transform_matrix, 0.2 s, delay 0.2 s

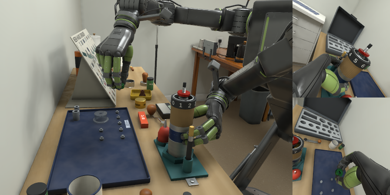R 625 -113 179, 1 -1 -100, 81 59 0, 19, tips 16 29 124, 24 63 125, 7 63 125, -10 42 56, -22 41 51. L 519 24 75, 90 -23 -37, -24 -97 0, 47, tips 15 -16 124, 24 -79 126, 6 -79 125, -10 -43 56, -22 -42 50. Base. Camera 859 405 350, -49 -80 -35, -86 51 3
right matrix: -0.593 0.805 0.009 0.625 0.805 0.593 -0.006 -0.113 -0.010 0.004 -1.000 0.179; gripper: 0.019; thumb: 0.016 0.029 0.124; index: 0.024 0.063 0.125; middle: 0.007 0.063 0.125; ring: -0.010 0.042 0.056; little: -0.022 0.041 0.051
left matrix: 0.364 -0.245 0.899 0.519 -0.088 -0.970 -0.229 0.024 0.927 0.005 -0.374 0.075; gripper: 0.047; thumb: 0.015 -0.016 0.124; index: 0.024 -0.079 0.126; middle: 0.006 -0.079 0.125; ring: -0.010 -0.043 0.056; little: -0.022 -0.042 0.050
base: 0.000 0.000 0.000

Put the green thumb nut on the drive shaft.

right matrix: -0.776 0.630 0.005 0.569 0.630 0.776 -0.001 -0.039 -0.004 0.002 -1.000 0.225; gripper: 0.004; thumb: 0.016 0.044 0.119; index: 0.022 0.055 0.123; middle: 0.006 0.054 0.122; ring: -0.010 0.042 0.057; little: -0.021 0.040 0.052
left matrix: 0.363 -0.246 0.899 0.519 -0.086 -0.969 -0.231 0.024 0.928 0.006 -0.373 0.075; gripper: 0.033; thumb: 0.017 -0.047 0.116; index: 0.022 -0.062 0.123; middle: 0.006 -0.062 0.121; ring: -0.010 -0.043 0.055; little: -0.022 -0.042 0.051
